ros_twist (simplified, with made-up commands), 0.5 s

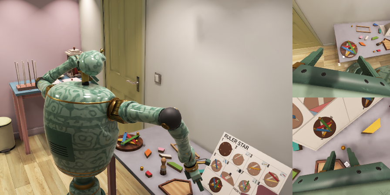R 178 -633 80, 24 -34 -91, -82 -57 -1, 36. L 403 207 435, 48 -46 -75, -73 -68 -6, 110. Base. Camera -950 -943 970, 82 46 -34, 50 -87 2

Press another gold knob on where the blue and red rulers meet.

right_twist: {linear: {x: -0.002, y: -0.003, z: -0.039}, angular: {x: 0.01, y: -0.01, z: -0.02}}
right_gripper: {position: 0.036}
left_twist: {linear: {x: 0.000, y: 0.000, z: 0.000}, angular: {x: 0.00, y: 0.00, z: 0.00}}
left_gripper: {position: 0.110}
cmd_vel: {linear: {x: 0.000, y: 0.000}, angular: {z: 0.000}}
